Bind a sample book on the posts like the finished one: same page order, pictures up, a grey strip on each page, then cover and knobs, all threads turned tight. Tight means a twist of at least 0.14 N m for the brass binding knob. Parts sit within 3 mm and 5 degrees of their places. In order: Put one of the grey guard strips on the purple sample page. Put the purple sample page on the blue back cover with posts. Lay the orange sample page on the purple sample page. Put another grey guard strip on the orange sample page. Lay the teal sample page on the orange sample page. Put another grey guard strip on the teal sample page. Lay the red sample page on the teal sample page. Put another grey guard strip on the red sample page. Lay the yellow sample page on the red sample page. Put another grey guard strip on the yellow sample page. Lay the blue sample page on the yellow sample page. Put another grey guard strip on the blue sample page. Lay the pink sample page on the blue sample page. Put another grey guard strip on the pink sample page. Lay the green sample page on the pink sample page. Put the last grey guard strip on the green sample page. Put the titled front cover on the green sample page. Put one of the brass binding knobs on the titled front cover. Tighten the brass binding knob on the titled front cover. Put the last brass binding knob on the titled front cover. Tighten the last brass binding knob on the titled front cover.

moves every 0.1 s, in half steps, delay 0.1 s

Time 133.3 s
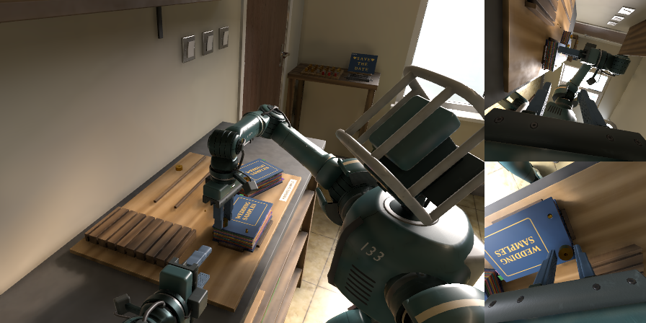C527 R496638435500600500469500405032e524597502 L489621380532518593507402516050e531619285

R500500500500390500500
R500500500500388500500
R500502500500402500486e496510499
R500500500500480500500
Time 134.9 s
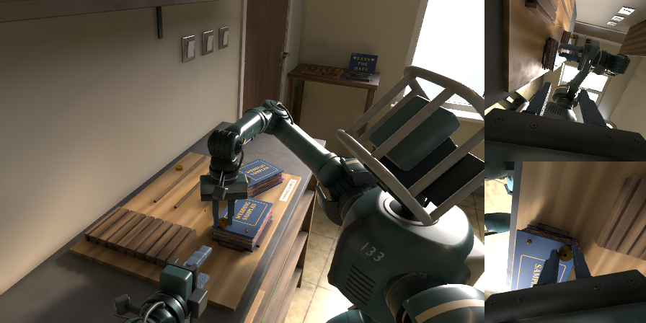C527 R496638434500600500400500506024e527591502 L488621380532517593506402516050e531619285

R501500504502612498500
R501500504502612498500
R502500502500612498500e511480495
R504500503500610500500
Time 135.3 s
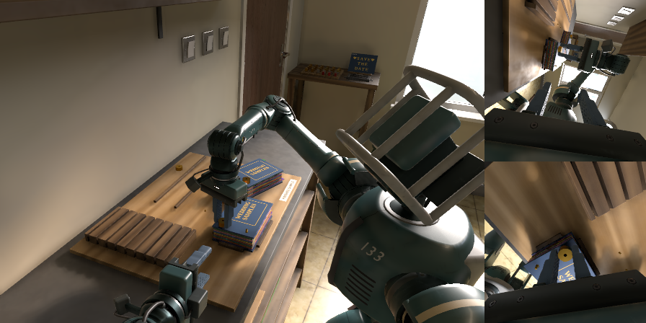C527 R495638434500600500438500578024e529586501 L488621380532517593507402516050e531619285

R504500503500610498500
R504500503500612498500
R502500502500612498500e511474492
R502500502500612498500
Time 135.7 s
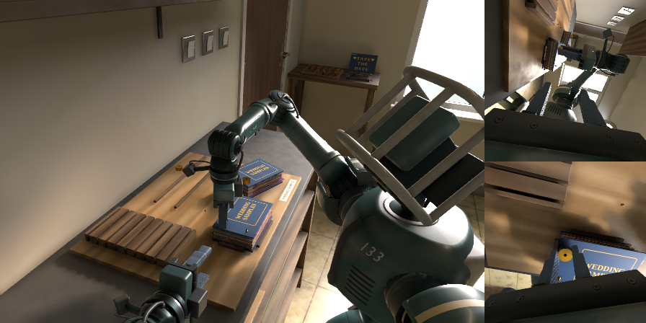C527 R495639434500600500506500600024e531584500 L488621380532517593506402516050e531619285

R502500502500612498500
R502500502500612500500
R502500502502610500500e516472488
R502500502500610498500
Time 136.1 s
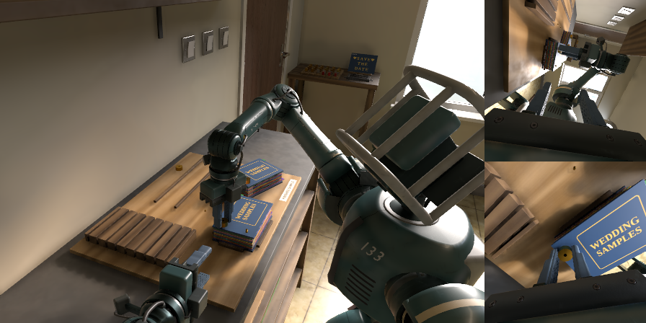C527 R496639434500600500578500562024e533579499 L488621380532517593507402516050e531619285

R502500502500604500500
R502500502502566500500
hold
hold
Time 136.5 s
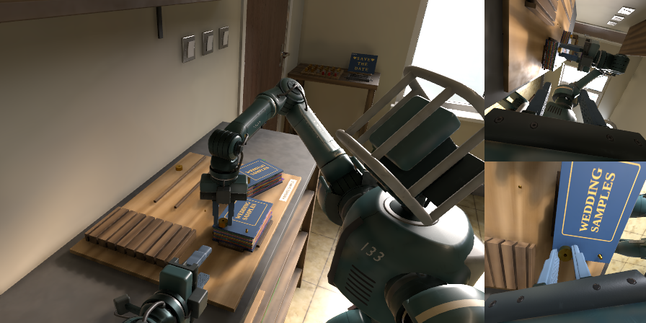C527 R496639434500600500600500496024e536574496 L488621380532517593507402516050e531619285

hold
R500500502500454498510
R500500502500406498508e489518508
R500500500500388500500
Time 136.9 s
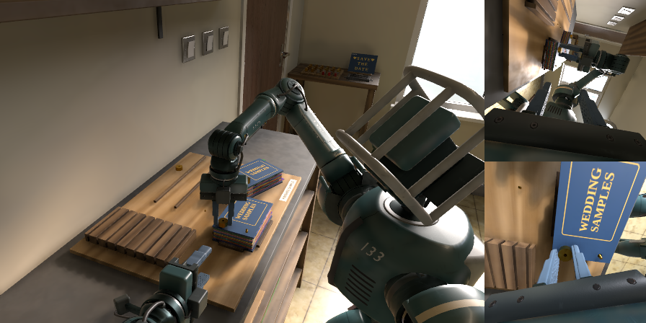C527 R496639435501600500598499519032e535576498 L489621380532518593507402516050e531619285

R502498498500388502500
R502500500500388500500
R500500500500388500500e487520504
R498500498500390500500
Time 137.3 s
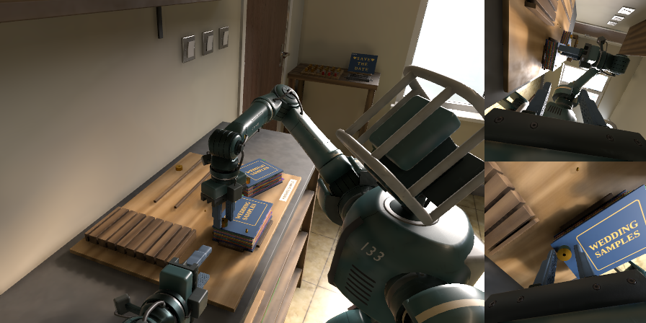C527 R496638435501600500551500586032e532581500 L489621380532518593507402516050e531619285

R500500500500390500500
R500502500500388500500
R500500500500388500500e491518505
R500500500500390500500
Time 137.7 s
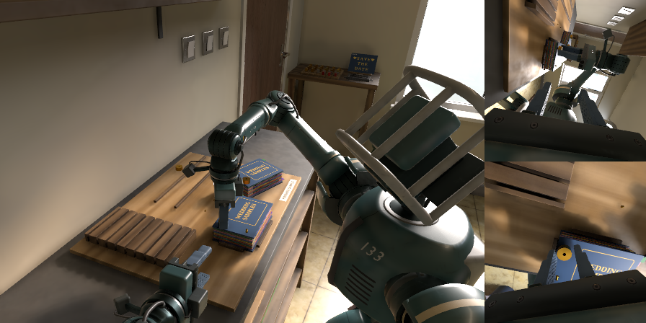C527 R496638435501600500480500598032e530585501 L488621380532518593507402516050e531619285

R500500500500388500500
R500500500500388500500e492516503
R500500498500388500500
R500500498500390500500
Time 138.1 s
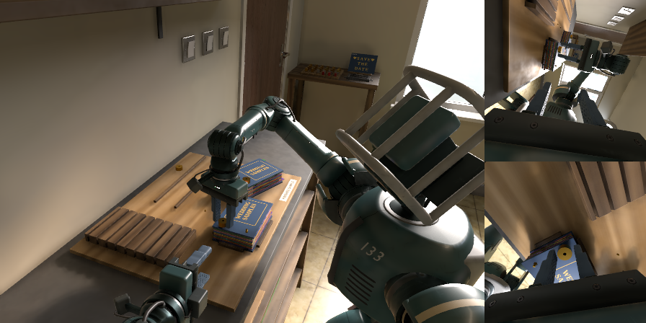C527 R496638435500600500414500551032e528589501 L488621380532518593507402516050e531619285

R500500500500390500500e493516503
R500500500500388500500
R500500500500388500500
R500500500500390500500e494514501
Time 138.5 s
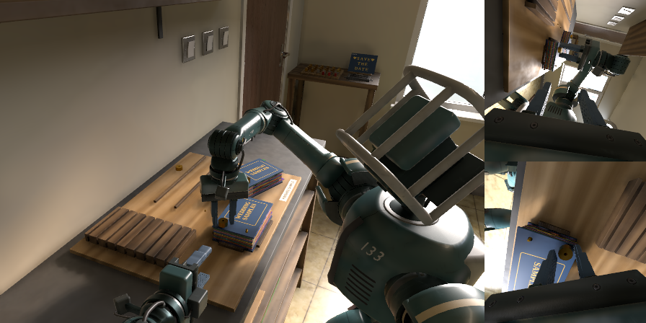C527 R496638434500600500408500460032e525594502 L489621380532518593507402516050e531619285

R500500500500390500500
R500500500500388500500
R500500500500388500500e494514499
R500500500500390500500 Le500496500
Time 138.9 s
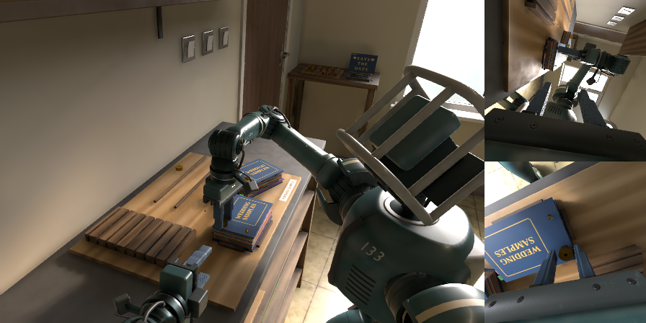C527 R496638434500600500459500409032e524597502 L489621380532518593507402516050e531619285

R500500500500390500500
R500502500500388500500
R500502500500404500486
R500500500500482500500e500500498
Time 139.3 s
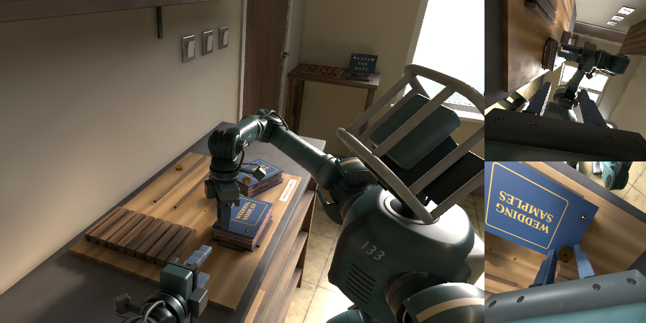C527 R496639435500600500548500412032e522600502 L488621380532518593507402516050e531618285

R500500498500564500500
R500500498500604500500
R500500500500612498500e506482499
R500500500500610498494
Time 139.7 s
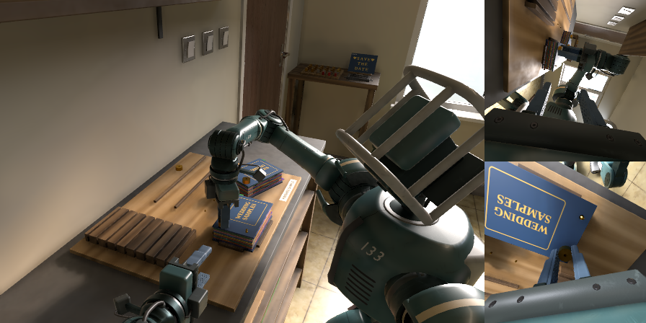C527 R496639434500600500515500401023e523599502 L489621380532518593507402516050e531618285

R500500500500612500500
R500500500500612500500e508482499
R500500502500612500500
R500500502500610500500
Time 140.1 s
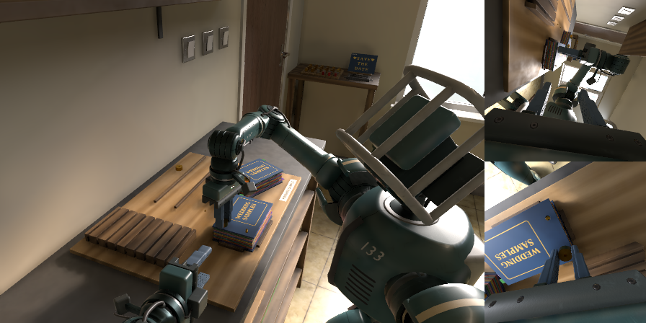C527 R496639434500600500429500430022e525594502 L488621380532518593507402516050e531618285

R500500502500610500500e508482497
R500500502500612500500
R500500502500612498500
R502500502500612498500e508480497
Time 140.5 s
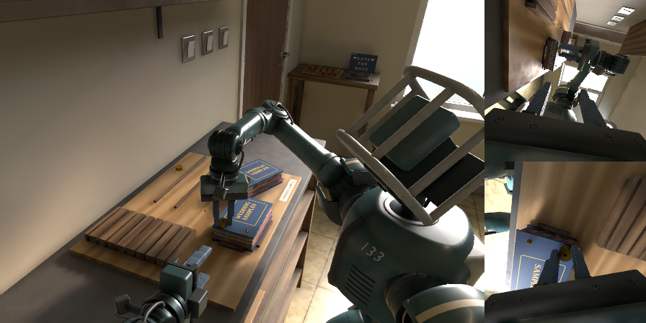C527 R496639434500600500400500506022e527591502 L488621380532517593507402516050e531618285

R502500502500612500500
R502500502502612498500
R502500502500612498500e509480495
R502500502500612500500
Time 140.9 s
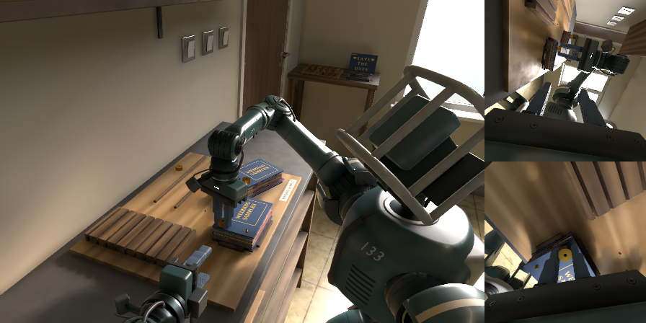C527 R495639434500600500438500578022e529586501 L488621380532518593507402516050e531618285

R502500502500610498500
R502500502500610498500e511478493
R502500502500612500500
R502500502500612500500
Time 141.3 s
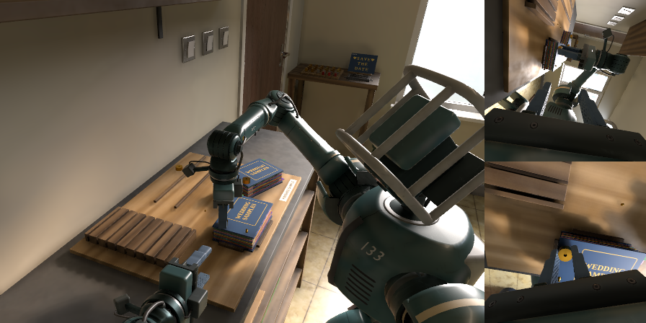C527 R495639434500600500516500599022e531582500 L488621380532517593507402516050e531618285

R502500502500610498500
R502500502500610498500e514474490
R502500500500612500500
R502500500502612500500
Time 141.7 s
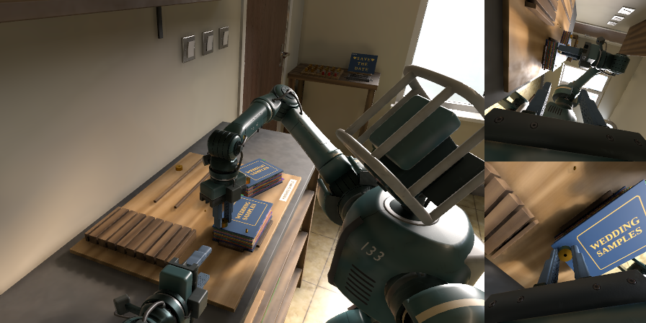C527 R496639434500600500584500554022e534577498 L488621380532517593507402516050e531618285

R502500502500604498500
R500500502500566500500
hold
hold
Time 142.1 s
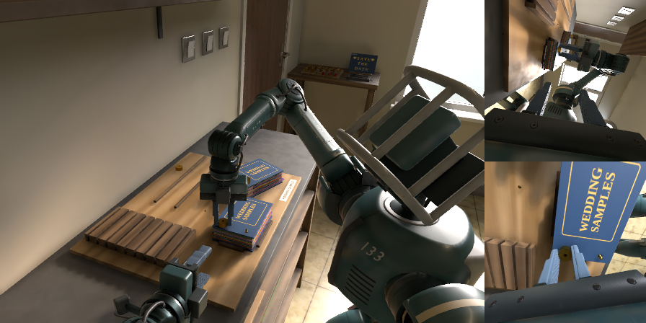C527 R496639434500600500600500498022e536574497 L489621380532517593507402516050e531618285

hold
R500500500502454500510e496506501
R500500500500406500500
R500500500500390500500
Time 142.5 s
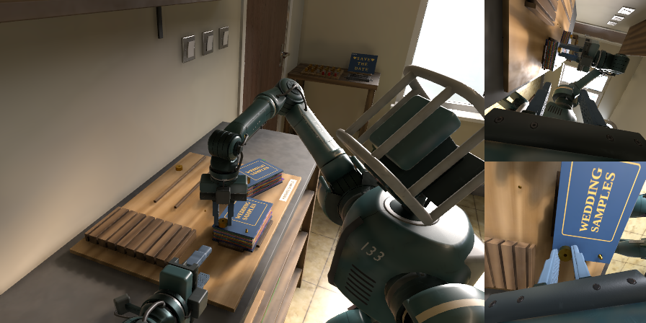C527 R496639434500600500598500520027e534576498 L489621380532518593507402516050e531618285

R500500500500388500500e487522508
R500500500500388500500
R500498500500388500500
R500500500500390500500
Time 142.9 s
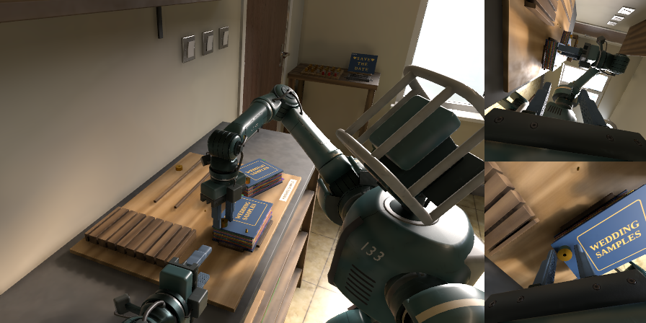C527 R496639434501600500559500581032e532580499 L489621380532518593507402516050e531618285

R500500500500390500500e491518505
R500500498500390500500
R500500498500388500500
R500502500500388500500e491518505
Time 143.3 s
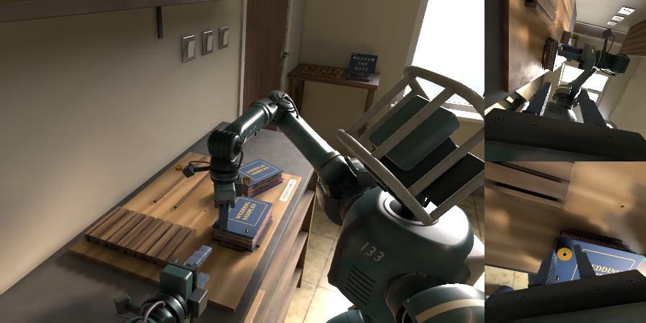C527 R496639434501600500470500595032e529586501 L489621380532518593507402516050e531618285

R500500500500388500500
R500500500500388500500
R500500500500390500500e493516505
R500500500498390500500
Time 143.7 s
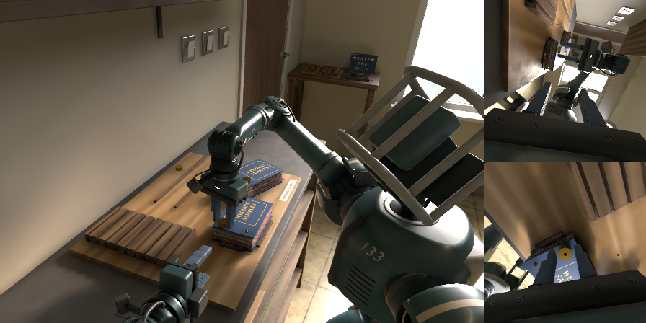C527 R496639434501600500409500541032e527590501 L488621380532518593507402516050e531618285

R502500500500388500500
R500500500500390500500e494514501
R500500498500390500500
R500500498500388500500
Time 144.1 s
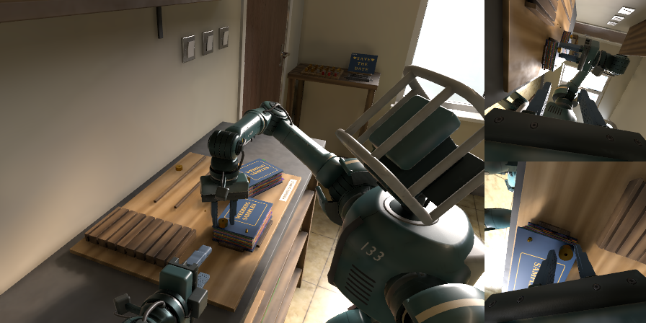C527 R496639434500600500408500461032e525594502 L488621380532518593507402516050e531618285

R500502500500388500500e494514501
R500500502500390500500
R500498500500388500500
R500500500500388500500
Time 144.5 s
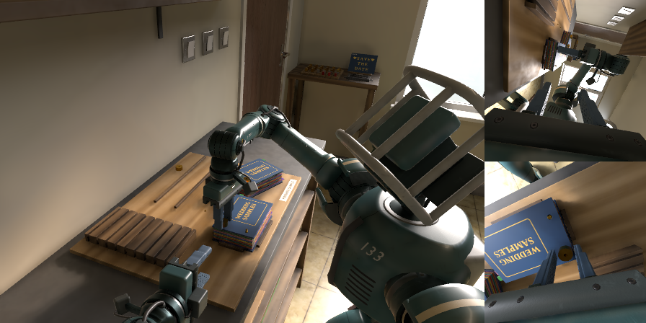C527 R496639434500600500468500405032e524597502 L489621380532518593507402516050e531618285

R500502500500388500500e494512499
R500500500500390500500
R500500498500404500485
R500500500500482500500
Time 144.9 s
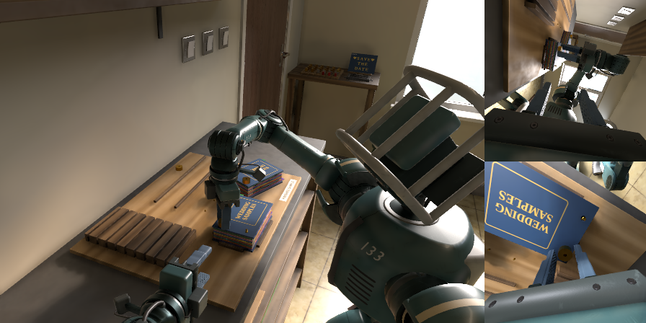C527 R496639434500600500548500412032e522601502 L489621380532518593507402516050e531618285

R500500500500566500500e506488501
R500500500500604500500
R500500500500612500500
R500500500500612500492e508482501
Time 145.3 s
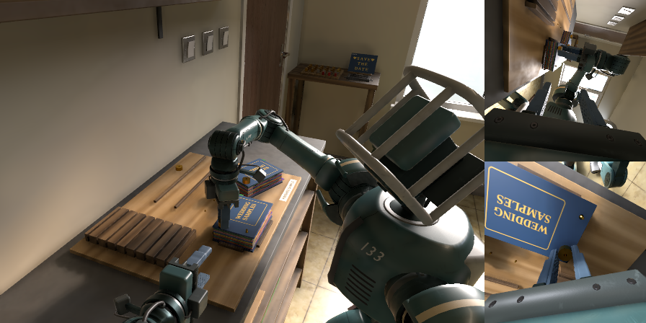C527 R496639434500600500505500400024e523598502 L489621380532518593507402516050e531618285

R500500500500612500500
R500500502500610500500
R500500502500610498500e508482499
R500500502500612498500
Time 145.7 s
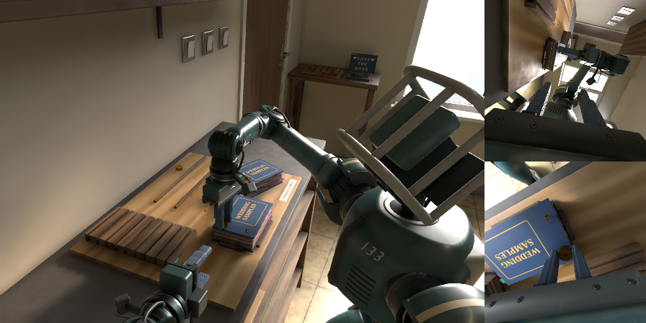C527 R496639434500600500429500429024e525594502 L488621380532518593507402516050e531618285

R500500502500612500500
R500500502500612500500e508482497
R500500502500612500500
R502500502500612500500
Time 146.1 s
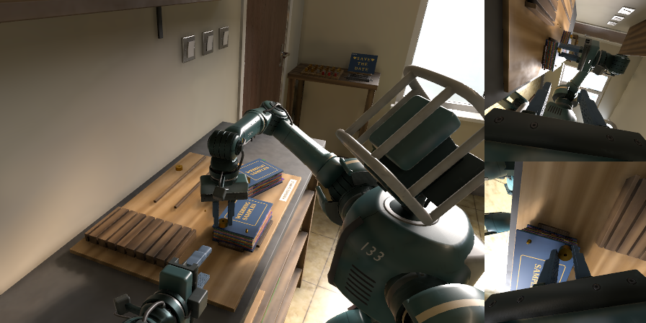C527 R496639434500600500400500506024e527591502 L488621380532517593507402516050e531618285

R502500502500610498500e508482497
R502500500500610498500
R502500500500612498500
R502500500500612498500e511478495
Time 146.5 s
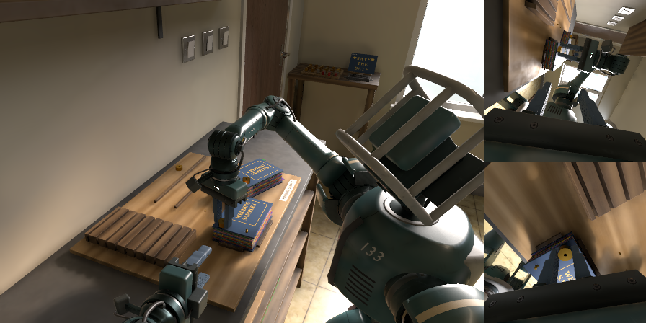C527 R495639434500600500437500578024e529587501 L488621380532518593507402516050e531618285

R502500502500612498500
R502500502500612500500
R502500500500610500500e511478493
R502500500500612498500
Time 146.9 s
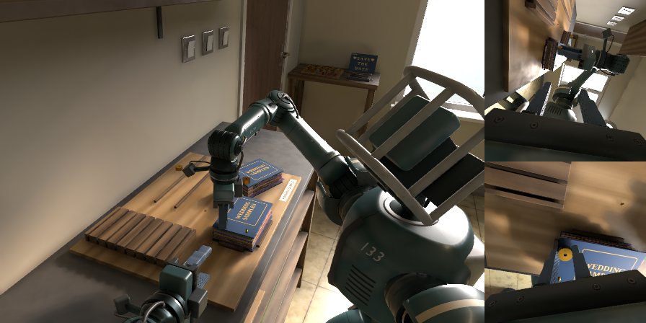C527 R495639434500600500516500599024e531582500 L488621380532517593507402516050e531618285

R502500500500612498500
R502500500500612500500e513474492
R502500500500612500500
R502500500500610500500
